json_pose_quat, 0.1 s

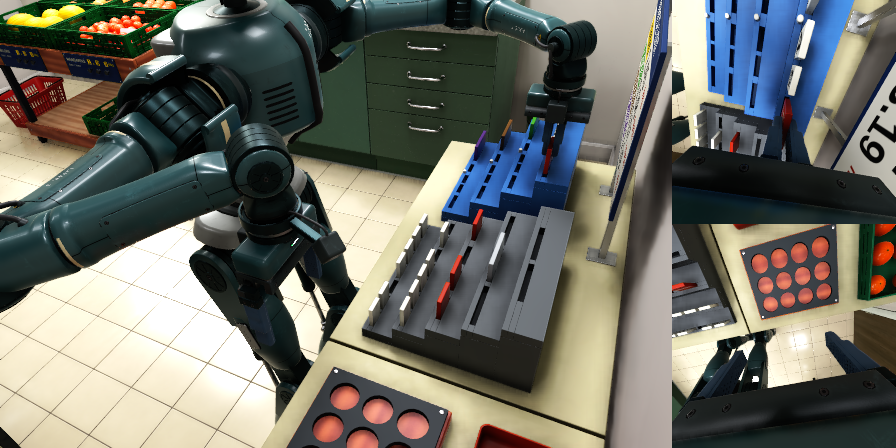R 299 -348 283, 0 0 -100, 0 -100 0, 110. L 530 243 208, 0 0 -100, 100 0 0, 7. Base. Camera 589 -691 756, -41 66 -63, 89 45 -10
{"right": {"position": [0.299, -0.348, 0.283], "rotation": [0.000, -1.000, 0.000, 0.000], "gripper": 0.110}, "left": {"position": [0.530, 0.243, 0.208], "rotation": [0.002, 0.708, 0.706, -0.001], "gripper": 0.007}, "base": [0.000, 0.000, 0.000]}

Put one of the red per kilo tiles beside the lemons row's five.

{"left": {"position": [0.530, 0.243, 0.194], "gripper": 0.000}}
